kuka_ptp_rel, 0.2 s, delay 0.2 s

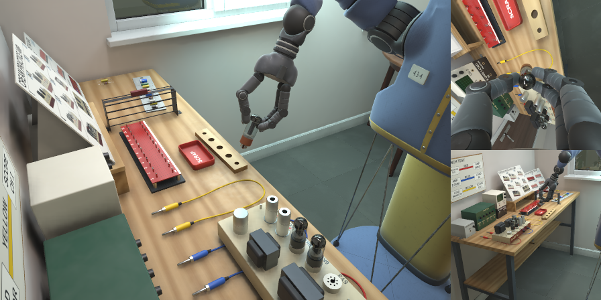R joints 135 37 -118 135 -63 -3 26, 658 -123 201, 47 9 -88, -83 37 -41, 21, tips 0 -22 176, 15 20 177, -15 22 178. Torso joints 585. Base. Camera 1053 538 632, -35 -75 -57, -90 43 -1

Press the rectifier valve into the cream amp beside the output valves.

PTP_REL {A1 -0.10, A2 -3.00, A3 1.76, A4 1.32, A5 1.44, A6 -5.75, A7 1.05}
GRIP(5.6)
SET_thumb({thumb_x 0.0, thumb_y -2.3, thumb_z 0.3})
SET_index({index_x 0.0, index_y 2.0, index_z 0.1})
SET_middle({middle_x 0.0, middle_y 1.0, middle_z -0.8})
